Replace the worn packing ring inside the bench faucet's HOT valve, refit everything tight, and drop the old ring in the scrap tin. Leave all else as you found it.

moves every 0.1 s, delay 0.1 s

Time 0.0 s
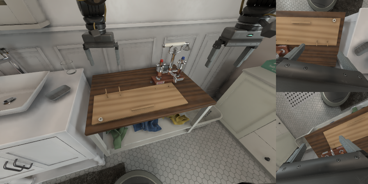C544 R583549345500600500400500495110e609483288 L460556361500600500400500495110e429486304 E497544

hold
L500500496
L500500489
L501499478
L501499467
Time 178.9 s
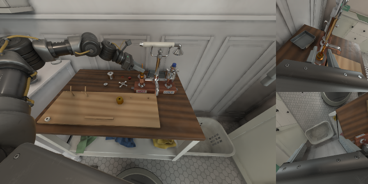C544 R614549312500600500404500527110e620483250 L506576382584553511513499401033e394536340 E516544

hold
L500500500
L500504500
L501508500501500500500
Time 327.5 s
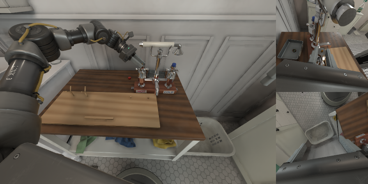C544 R613549313500600500404500527110e620482250 L505569381572553455448499415025e425525347 E516544

L500501498501529499500
L501501498501516499500
hold
hold
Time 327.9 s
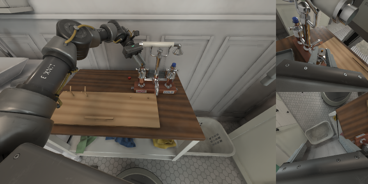C544 R613549313500600500404500527110e620482250 L505569381553553434422499437025e443528349 E516544

R500500499
R501500499 L501501499500501500500
hold
hold
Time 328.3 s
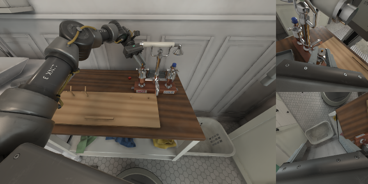C544 R614549312500600500404500527110e620483250 L505569381553553434422500438025e443528349 E516544

hold
L502501499500500500513
hold
hold
L501500499
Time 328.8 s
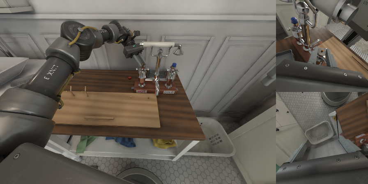C544 R614549312500600500404500527110e620483250 L506569381552553433421500438038e444528349 E516544

L500500500500495500500
L500500501500486500500
L500500501500474500500
L500500501500462500500
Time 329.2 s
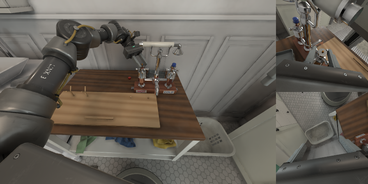C544 R614549312500600500404500527110e620482250 L506569381559553439429500430038e433526348 E516544

L499500502500455500500
L498498503501450501500e409524482
L499497504501448500500
L501496504501447500500e449508480
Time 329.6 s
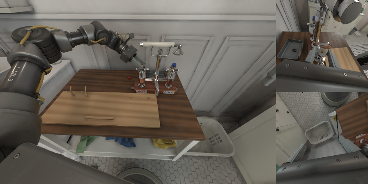C544 R614549312500600500404500527110e620483250 L506570381581554476472500404038e407531345 E516544

L501498503500445499500e471496485
L500499503500444499500
L498500503500444500500
L498500503500450500500e551458509
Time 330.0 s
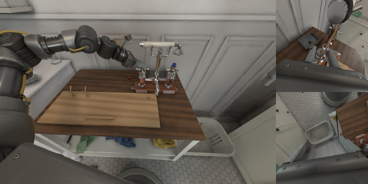C544 R614549312500600500404500527110e620482250 L506569383573554542550500413038e397528340 E516544

L499499503501455500500
L498499502501461500500
L499498502501468501500e583449493
L498498502501476501472e570456486
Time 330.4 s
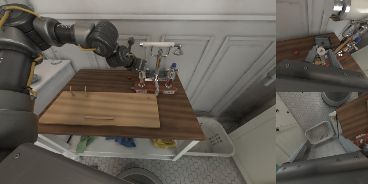C544 R614549312500600500404500527110e620482250 L505569383540553575589499454038e424510341 E516544

L498498502501485501500
hold
hold
hold
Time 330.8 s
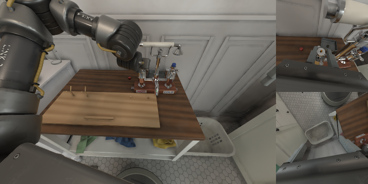C544 R614549312500600500404500527110e620483250 L505569384525553581595500470026e435503338 E516544

hold
L501501499499504500500
L502502499499512500500
L502502499499522500500
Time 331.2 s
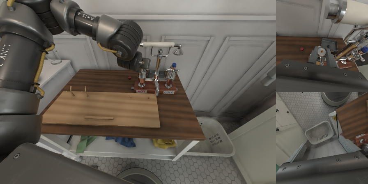C544 R614549312500600500404500527110e620483250 L505569384526553581595500469026e434503338 E516544

L503503499499531500500
L503503498499537500500
L504503498499543500500e426550494
L504503497499550500500e444544492
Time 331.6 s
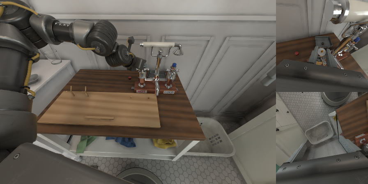C544 R614549312500600500404500527110e620483250 L506569384557553563574500433026e402522340 E516544

L504502497500555500500e468534496
L503502496501557500500e495521504
L502503496501556500500e522509513
L502503496501553500500e545499520
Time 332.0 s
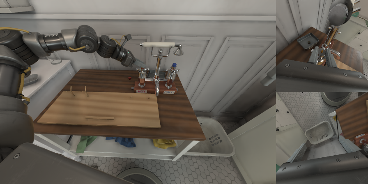C544 R614549312500600500404500527110e620483250 L506569382583554517521499402025e394530339 E516544

L501503497501551499500
R499499500 L501503497500549499500
L500503497500546499500
L500502498500537500500
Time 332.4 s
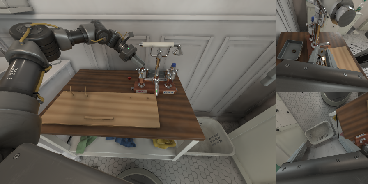C544 R614550312500600500404500527110e620483250 L505569381575553460453499412025e416527346 E516544

L500502498501528500513
L500502499501515500500
L500502499
R499500499 L500501499500501499500
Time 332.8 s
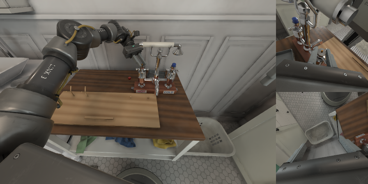C544 R614549313500600500404500527110e619482250 L505569381553553434422499437033e442528349 E516544

R500500498 L501499500500498499500
L502500501500490500500
L502500501500480500500
L500500501500467500500
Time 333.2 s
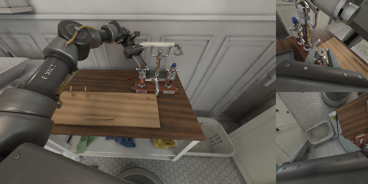C544 R614550312500600500404500527110e620483250 L506569381556553436425500434038e440527349 E516544

L499500502500458500500
L499499503501452500500
L499498504501450500500
L500497504501447500500e440514479
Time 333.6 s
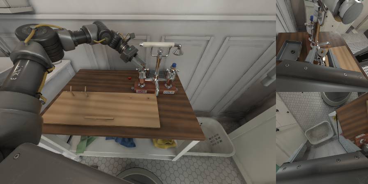C544 R614549312500600500404500527110e620483250 L507570381579553470465499406038e410530345 E516544

L500498503500445500500
L500498503500444500500
L498500503500442500500
L498499503501446500500
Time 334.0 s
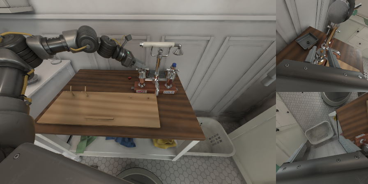C544 R614549312500600500404500527110e620483250 L506569383579554529535500406038e394533339 E516544

R501501501 L498499503501452500500
L499498503501459500500
L499498502501466500500e582447496
L499498501501472501472e577448487
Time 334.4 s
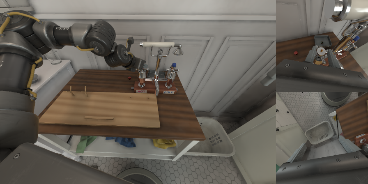C544 R614549312500600500404500527110e620483250 L505569383546554571584499446038e414518343 E516544

L498498502501482501500
hold
hold
hold
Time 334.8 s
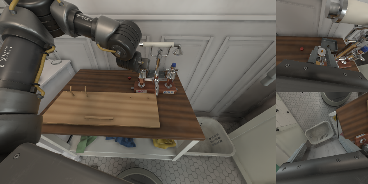C544 R614549312500600500404500527110e620483250 L505569384526553581595500470027e434505339 E516544

hold
L501501500500502500500
L502501500500509500500e478506502
L502501499499519500500
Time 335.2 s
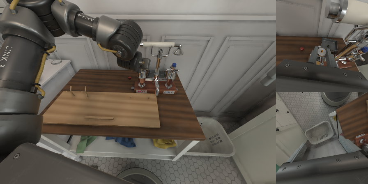C544 R614549312500600500404500527110e620483250 L505569384527553581595500468026e431506340 E516544

L503502499499529500500
L503502498499535500500
L503502498499541500500
L504502498499548500500
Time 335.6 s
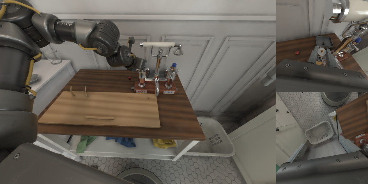C544 R614549312500600500404500527110e620483250 L506569384554553565576500435026e404521340 E516544

L504502497499553500500e459537493
L503502497500555499500e487522500
L503502497500556499500
L502502496500553500500
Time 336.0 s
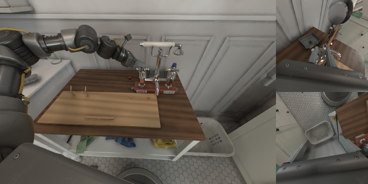C544 R614549312500600500404500527110e620483250 L506569383582554521526500403026e394531339 E516544

L501503497500551500500
R500500500 L501503497500549500500
L501503497500548500500
L501502497501540500500
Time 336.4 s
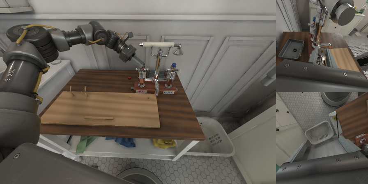C544 R614549313500600500404500527110e620483250 L505569381574553458450500413025e423526347 E516544

L501502498501531500500
L501502498500518500500
L501502498500508500500
L501502498500502500500
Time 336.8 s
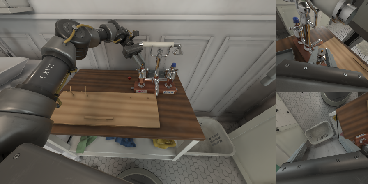C544 R614550313500600500404500527110e620483250 L505569381553553434422500437025e443528349 E516544

R500500499
L501502498
L500500500500500500500
hold
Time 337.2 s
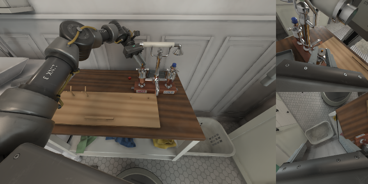C544 R614550312500600500404500527110e620483250 L505569381553553434422500438025e443528349 E516544

hold
hold
L501500500500500500513
hold
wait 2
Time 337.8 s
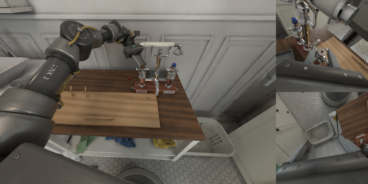C544 R614549312500600500404500527110e620483250 L505569381553553434422500438038e443528349 E516544

L500500499500498500500
L501501499500490500500
L501501500500480500500
R499499500 L501501501500467500500
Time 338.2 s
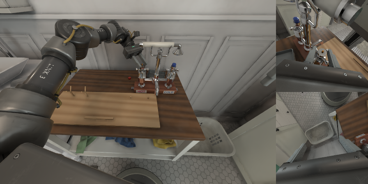C544 R614550312500600500404500527110e620483250 L506569381558553438427500432038e440527349 E516544

L500500502500458500500
R499499499 L499499503501452500500
L499498504501450500500e420522480
L500497503501448500500e440513479
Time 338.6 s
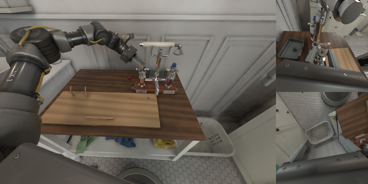C544 R614549312500600500404500527110e620483249 L507570382583554484481500402038e403532343 E516544

L501497503500445500500e461500482
L500498503500444499500
L498500503500443500500e514474500
L497500503501448500500
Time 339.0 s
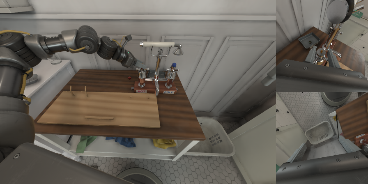C544 R614549312500600500404500527110e620482250 L506569383576554536543499410038e394532339 E516544

L498498503501453500500e564450508
R501501501 L498498502501458500500
R501500500 L499498502501465500500e586447496
L499498502501472501472e579452488
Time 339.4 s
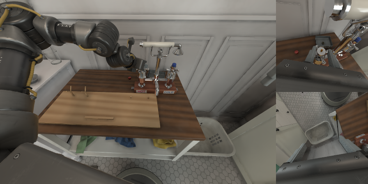C544 R614549312500600500404500527110e620482250 L505569383543554573587499450038e413516342 E516544

L498498502501481501500
hold
hold
hold
